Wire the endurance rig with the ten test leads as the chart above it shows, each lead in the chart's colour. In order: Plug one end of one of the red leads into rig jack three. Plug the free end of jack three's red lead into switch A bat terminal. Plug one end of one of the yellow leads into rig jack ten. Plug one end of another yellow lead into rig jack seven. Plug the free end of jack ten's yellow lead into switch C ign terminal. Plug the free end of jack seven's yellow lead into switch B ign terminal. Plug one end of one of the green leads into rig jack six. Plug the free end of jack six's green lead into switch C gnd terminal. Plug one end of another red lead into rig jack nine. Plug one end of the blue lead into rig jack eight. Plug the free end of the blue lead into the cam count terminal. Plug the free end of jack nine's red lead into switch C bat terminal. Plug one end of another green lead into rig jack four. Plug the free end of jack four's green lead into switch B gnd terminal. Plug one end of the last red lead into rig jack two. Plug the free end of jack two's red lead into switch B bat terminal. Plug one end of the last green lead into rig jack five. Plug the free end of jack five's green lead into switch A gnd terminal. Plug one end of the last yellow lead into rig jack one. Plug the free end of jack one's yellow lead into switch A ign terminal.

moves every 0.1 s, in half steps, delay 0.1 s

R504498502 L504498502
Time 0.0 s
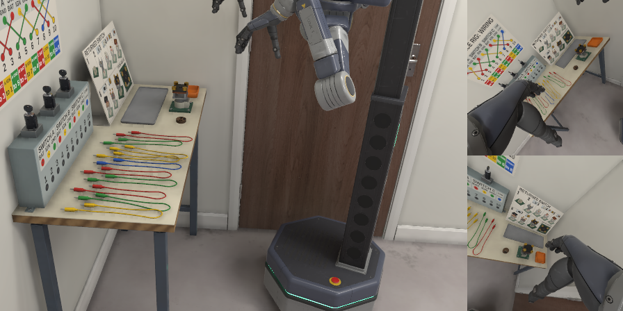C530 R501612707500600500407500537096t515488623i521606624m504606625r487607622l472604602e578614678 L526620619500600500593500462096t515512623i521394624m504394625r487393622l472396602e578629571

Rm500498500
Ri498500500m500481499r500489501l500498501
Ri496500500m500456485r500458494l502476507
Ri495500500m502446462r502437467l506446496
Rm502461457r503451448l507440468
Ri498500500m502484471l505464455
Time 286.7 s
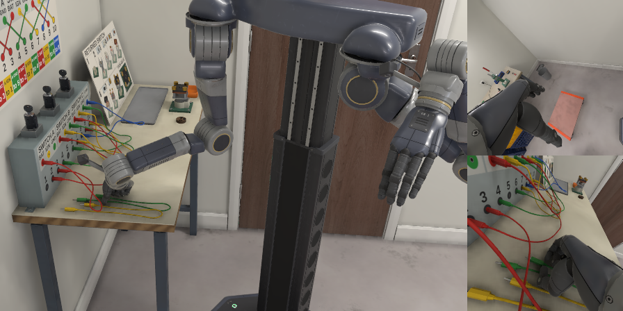C530 R415722560464593505513500599005t518532606i518562607m506544574r490540566l479539560e494670573 L582620442500600500558500582096t515512623i521394624m504394625r487393622l472396602e640629482

hold
Rt499503501i500496501
Rt500504501
Ri501495500
Ri501495500
Rt500503500i501495500
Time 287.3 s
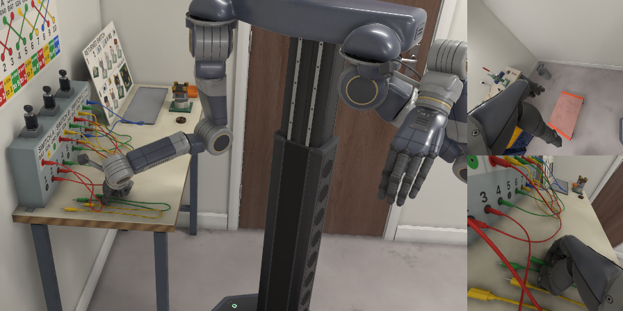C530 R415722560464593504513500599000t518535606i519557608m506544574r490540566l479539560e494670573 L582620442500600500558500582096t515512623i521394624m504394625r487393622l472396602e640629482

Ri500495500
Rt500499500i499500500
Rt500502499i500497499m500500499r500500499l500500499
Rt500505498i501495498m500500497r500500497l500500497
Rt500506497i501494497m500500497
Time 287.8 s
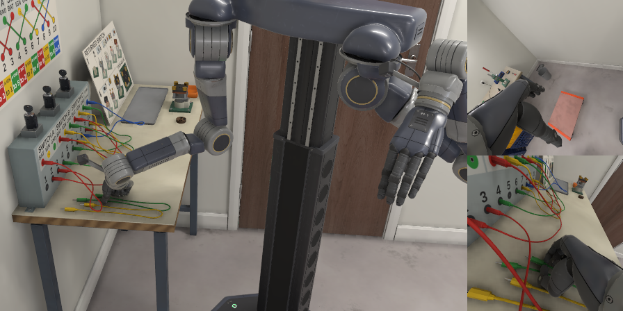C530 R415722560464593504513500599000t518535606i519554607m506544573r490540565l479539558e494670573 L582620442500600500558500582096t515512623i521394624m504394625r487393622l472396602e640629482

Rm500500497r500500497l501500497
Rt500506498m500500497r500500497
Rm500500497l501501498
Rm500500497r500500497l500500498
hold
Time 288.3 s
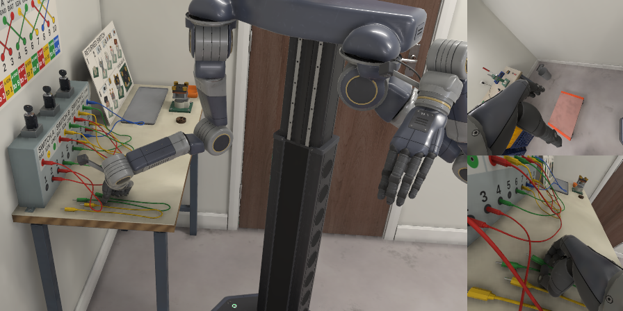C530 R415722560464593504513500599000t518536605i519553606m506544567r490540560l479540554e494670573 L582620442500600500558500582096t515512623i521394624m504394625r487393622l472396602e640629482

R503504503t500506498m500500497r500501497l500500498
R517502501
R533498500m500500497r500501498l500501498
R553486495500498500500
R561470497
R532448517502498501500i501495498m500501499r500501499l500501499e490484555
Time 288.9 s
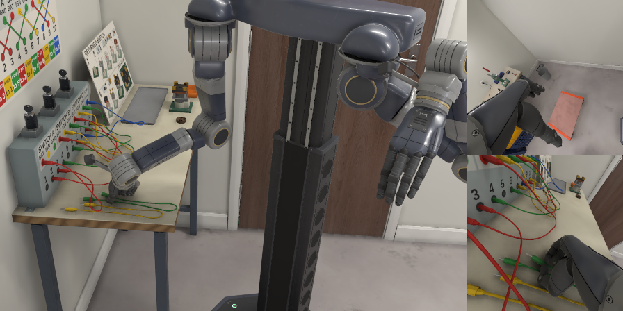C530 R423720560464593504512500599000t518536606i519553607m506544563r490541557l478541552e492667586 L581619442500600500558500582096t515512623i521394624m504394625r487393622l472396602e640629482

R491430540e496488538
R463428556500498500500r499501499
R455436565499496502500t501506497r499501499
R455440570
R454442571501498503500e497492516
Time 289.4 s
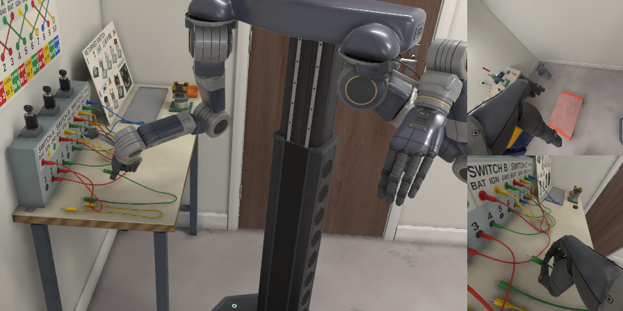C530 R418703572463593504510500600000t518536606i519553607m506545563r490542556l478542551e492664594 L581619442500600500558500582096t515512623i521394624m504394625r487393622l472396602e640629482

R451448572501498503500e491492516
R451456574501496503500t501505498e488492517
R451472574t501506498e489492519
R457496566501498503500t501505498e492490518
R473540540501498503500t501506497e507494510
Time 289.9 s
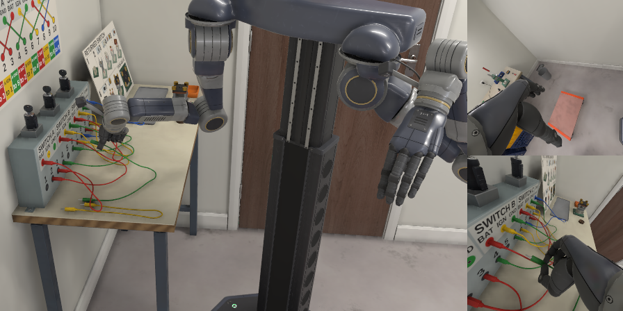C530 R404691592462592503508500600000t518536606i519553607m506545563r490543556l478542551e489662598 L582619442500600500558500582096t515512623i521394624m504394625r487393622l472396602e640629482

R488580517501496503500i501494497e518500499
R483592514e509504495
R468580521499498502500e489504495
R457548527499498502500e473500501
R452520529499498502500e467494509
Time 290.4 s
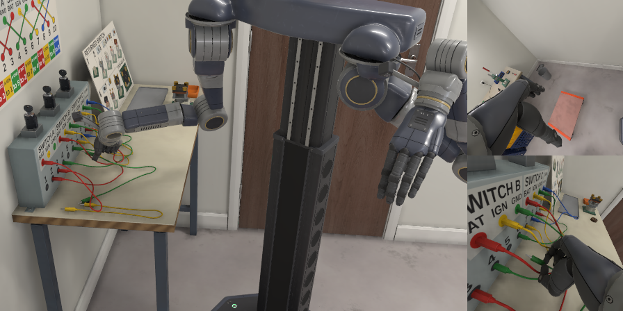C530 R397711598461592502505500600000t518536606i519553607m506545563r490543556l478542551e488662598 L582619442500600500558500582096t515512623i521394624m504394625r487393622l472396602e640629482

R463506523499498502500
R481502513501498503500
R493500506t501505498i501495498
Rt500503499i500497499
Rm500500502r500500502l501500501
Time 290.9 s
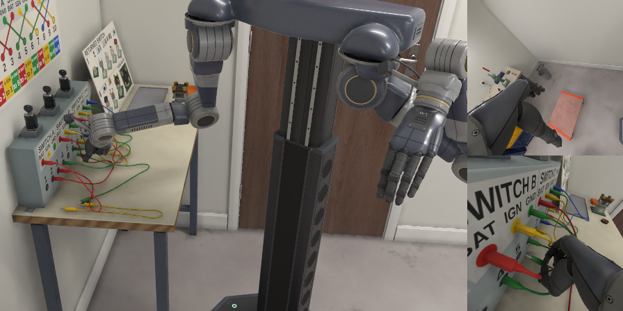C530 R390712602459591502504500600000t518536606i519552608m506545563r490543556l478542551e484661599 L581619442500600500558500582096t515512623i521394624m504394625r487393622l472396602e640629482

Rm500499503l501499502
Rr500499503
Rm500500502l500499502
hold
hold
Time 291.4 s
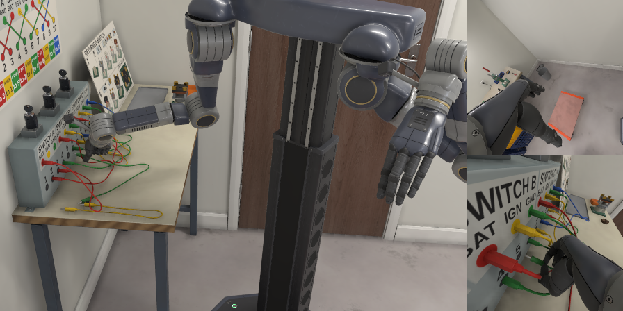C530 R390712602459591502504500600000t517536607i519553608m506544566r490542559l478540554e484661599 L582619442500600500558500582096t515512623i521394624m504394625r487393622l472396602e640629482

R502500501
hold
R502502501
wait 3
R496504500
R491508500
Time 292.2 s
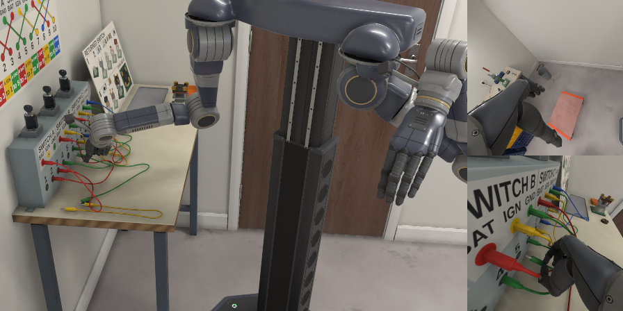C530 R390712602459591502504500600000t517536607i519553608m506544566r490542559l478540554e484661599 L582619442500600500558500582096t515512623i521394624m504394625r487393622l472396602e640629482

R489510499
R489510499498500499500
R489506499
R488502501
R490500502
